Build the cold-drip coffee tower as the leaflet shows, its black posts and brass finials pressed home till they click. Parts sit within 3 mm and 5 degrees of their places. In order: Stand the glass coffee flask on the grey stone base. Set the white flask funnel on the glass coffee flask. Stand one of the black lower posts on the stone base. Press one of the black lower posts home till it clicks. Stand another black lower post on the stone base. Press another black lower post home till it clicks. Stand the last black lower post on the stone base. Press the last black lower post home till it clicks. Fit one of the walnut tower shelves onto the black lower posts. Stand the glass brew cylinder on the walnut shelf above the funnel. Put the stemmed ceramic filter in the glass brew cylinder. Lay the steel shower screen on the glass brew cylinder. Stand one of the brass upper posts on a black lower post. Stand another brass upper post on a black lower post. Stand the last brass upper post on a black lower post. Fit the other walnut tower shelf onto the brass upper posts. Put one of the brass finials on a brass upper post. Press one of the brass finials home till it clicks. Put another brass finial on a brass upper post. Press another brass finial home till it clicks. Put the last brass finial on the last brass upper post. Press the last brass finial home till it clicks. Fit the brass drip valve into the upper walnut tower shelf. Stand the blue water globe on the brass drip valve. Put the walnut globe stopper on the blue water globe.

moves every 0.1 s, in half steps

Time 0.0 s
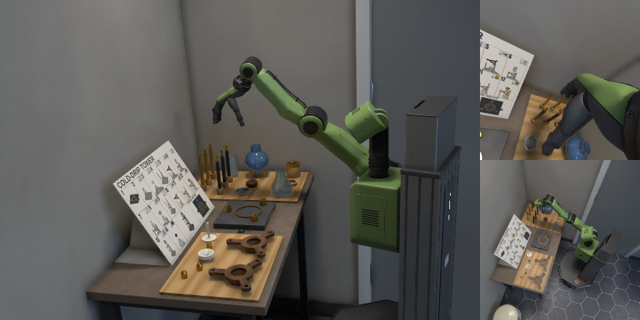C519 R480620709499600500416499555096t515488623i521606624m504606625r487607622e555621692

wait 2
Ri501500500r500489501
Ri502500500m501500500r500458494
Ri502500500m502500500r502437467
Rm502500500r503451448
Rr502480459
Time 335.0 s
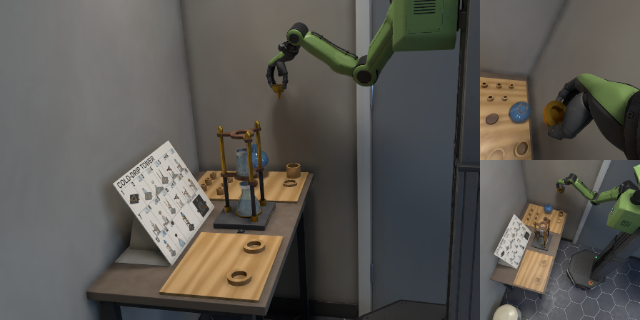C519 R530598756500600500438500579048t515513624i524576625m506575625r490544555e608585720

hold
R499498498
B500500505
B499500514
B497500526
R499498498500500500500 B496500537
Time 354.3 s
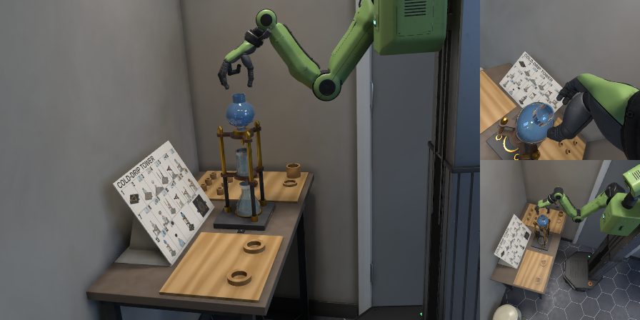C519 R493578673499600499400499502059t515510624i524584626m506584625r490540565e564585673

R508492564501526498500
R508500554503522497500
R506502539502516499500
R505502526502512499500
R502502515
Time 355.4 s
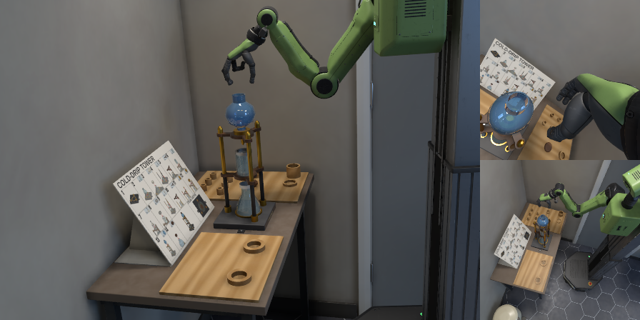C519 R495579687501600500402501522059t515510624i524584626m506584625r490540566e564586684

R500540500e502538501
R500550500e506544500
R500550500e506544500
R500542500e502542501
R500538500e498540499
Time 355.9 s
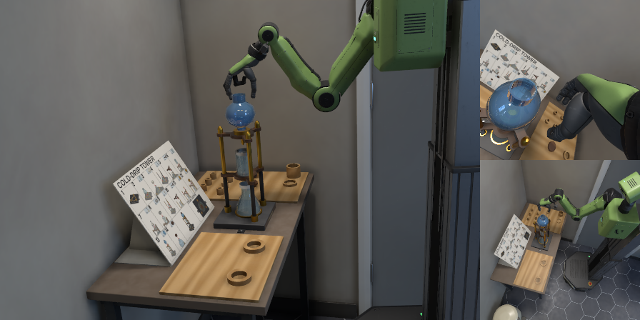C519 R495592687501600500402501522059t515510624i524584626m506584625r490540566e566597684

R500538500e498540499
R500532500e494536500
R500516500e490524499
hold
hold
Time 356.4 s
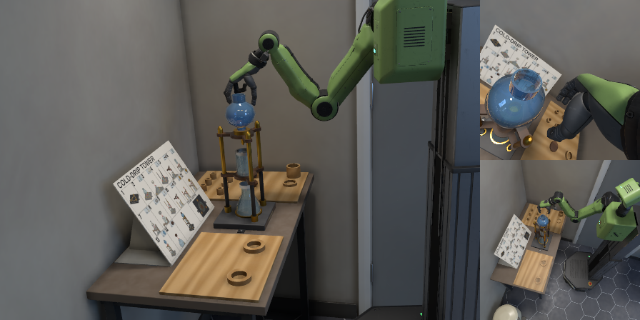C519 R495597687501600500402501522059t515510624i524584626m506584625r490540566e564605684

hold
hold
R501516511500504500500t500499500i500502500m500502500
R502534525500510500500
R500550537499516502500
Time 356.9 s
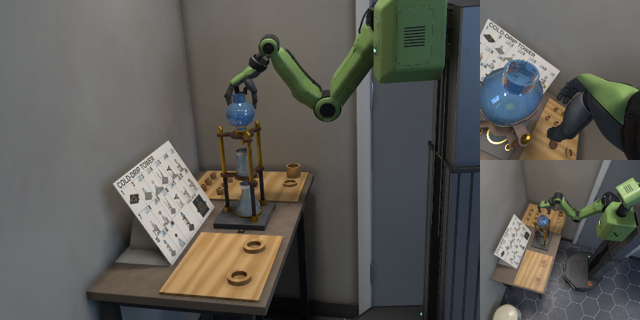C519 R495602690501600500404501527061t515509624i524585626m506585625r490540566e567606686

R502564548501520502500
R503576557501522502500
R504580561501522502500
R502582561500522500500
R502584561500520500500
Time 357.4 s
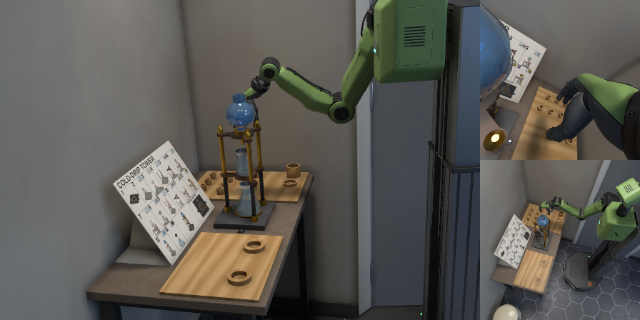C519 R496624706501600500411500546062t515509624i524585626m506585625r490540566e580611696

R502586561501518502500
R503584559501516502500
R502586556500514500500
R500588556500512500500
R501590552500510500500
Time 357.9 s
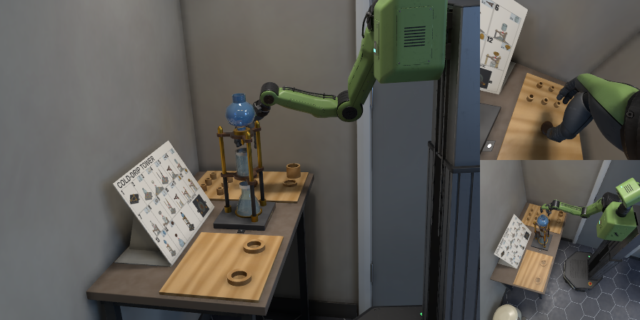C519 R496648722501600500418500558062t515509624i524585626m506585625r490540566e588612703

R501590550500508500500
R502588546
R504584540501502502500
R503572534499502502500
R503558528
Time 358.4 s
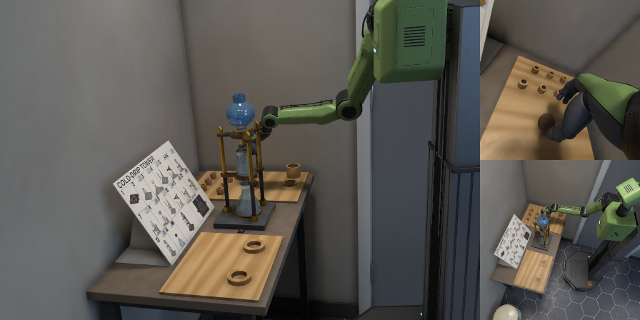C519 R496671732500600500421500561062t515509624i524585626m506585625r490540566e588611704

R501542519
R503528511
R502514507
hold
hold
hold
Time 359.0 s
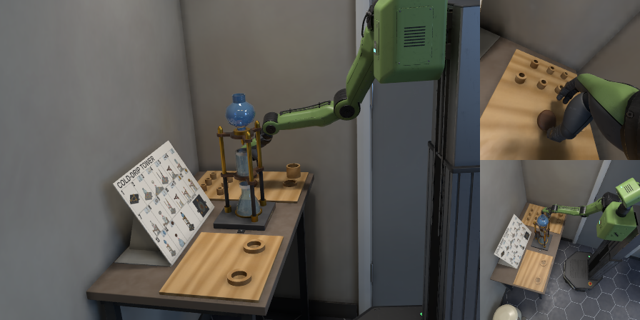C519 R497676735500600500421500561062t515509624i524585626m506585625r490540566e587611704

R498518499500498500500
R498536499500496500500
R499546498500496500500
R499546498500494500500
R500536500
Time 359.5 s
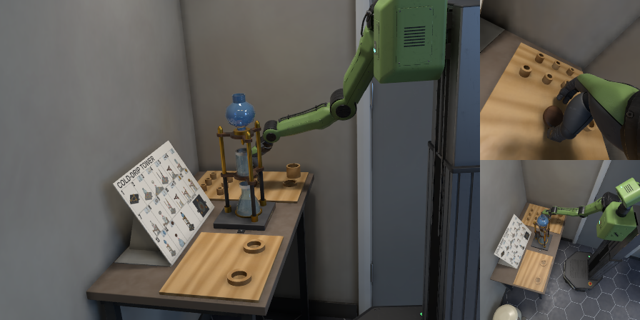C519 R496685734500600500418500558062t515509624i524585626m506585625r490540566e583610702

R502524501500498500500
R500512500
hold
hold
hold
Rt500505500i500497500m500495500
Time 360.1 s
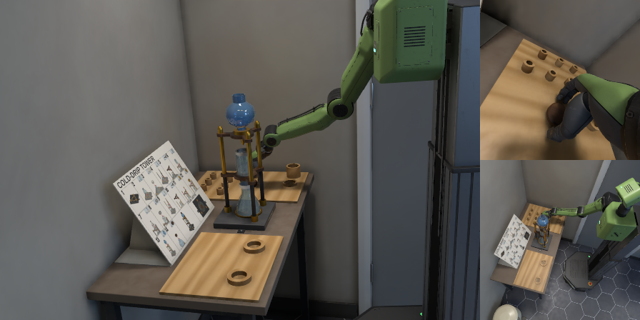C519 R496689734500600500418500557061t515509624i524585626m506585625r490540566e581609702

hold
Rt500505500i500496500m500495500
Rt500504500i500496500m500495500
Rt499504500i500496500m500495500
Rt499504500i500495500m500495500
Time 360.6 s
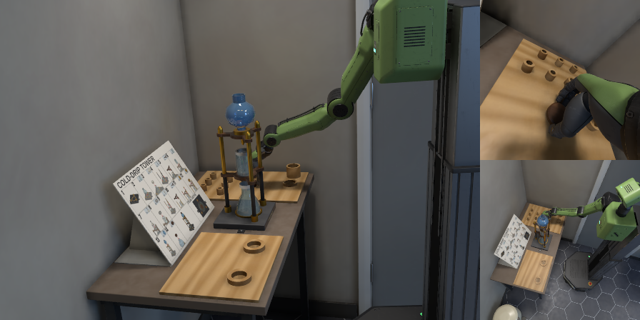C519 R496689735500600500418500557047t515516625i524579626m506577625r490540566e581609702

Rt500504500i500494500m500495500
Rt500499500i500494500m500499500
Ri500493500
Rt500503499i500498499m500498499
Rt501511499i499497499m500496499r500500499
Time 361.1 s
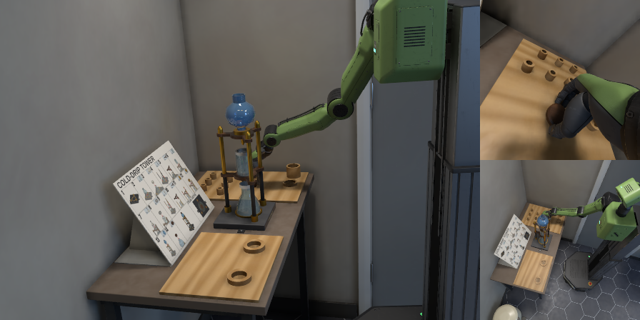C519 R496689735500600500418500557043t515516624i524573626m506575625r490540566e581609702

Rt501516498i499495499m500494499r500500497
R500490500t501516498i499493499m500493499
R500474500500502500500i499491498m500492498r500500497
R499456498500504500500r500500497
R498442493500504500500t501515497
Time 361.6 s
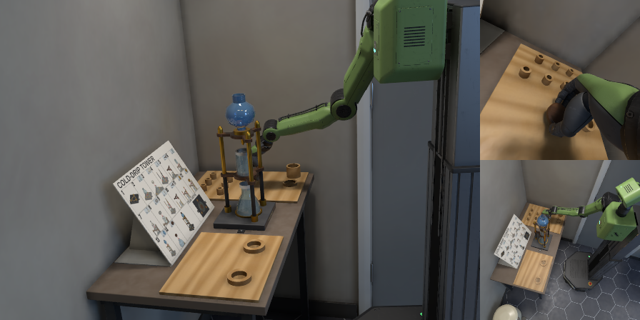C519 R496682734500600500419500559041t515518625i524573625m506574625r490540561e584610703

R499432487t501513498i499494499m500493498r500500497
R498418477500502500500t501512498m500494498
R496412468t501514498r500501497
R495410464t501515497i499493499m500493498
R494412461500498500500t501516497
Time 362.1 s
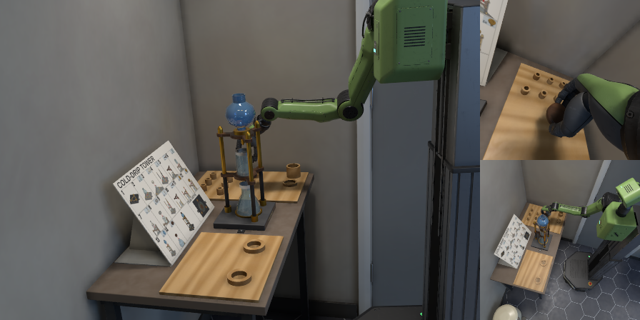C519 R496658727500600500420499560041t515518624i524573625m506574625r490541557e589612704

R494418459500496500500r500501499
R496430462
R496442470499498498500i499492498m500492498r500501499
R496456476499498498500
R498470483500498500500
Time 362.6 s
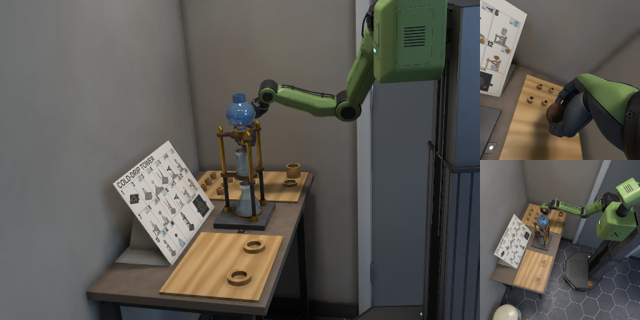C519 R495642719500600500418500557041t515518624i524573625m506574625r490542556e587612702

R501482490
hold
hold
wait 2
R498500499500500500500
R500492500e498490499
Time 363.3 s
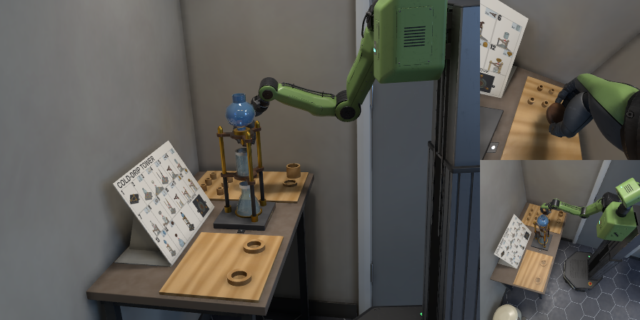C519 R495640718500600500418500557041t515518624i524573625m506574625r490542556e587612702

R500476500e500476500
R500462500e500464500
R500452500e498458501
R500448500e498456501
R500452500e500458500
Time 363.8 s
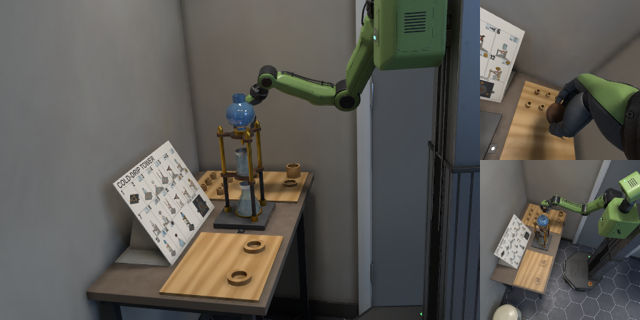C519 R495629718500600500418500557041t515518624i524573625m506574625r490542556e586602702

R500458500e500458500
R500456500e500458500
R500458500e500458500
R500458500e500458500
R500466500e502460499
